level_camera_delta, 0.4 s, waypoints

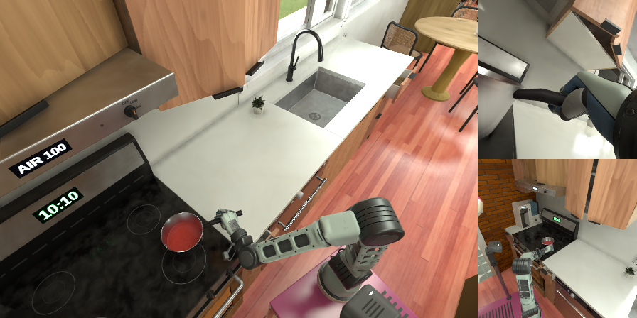R -107 905 486, -61 52 60, -15 -81 56, 0, tips 8 33 102, 16 31 100, 4 39 104, -10 38 102, -24 39 91. Camera 1946, -1 76 66, 100 2 0

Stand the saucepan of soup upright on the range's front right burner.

R476516463499476503501t510539474i498489492m501490494r500500500l502500500
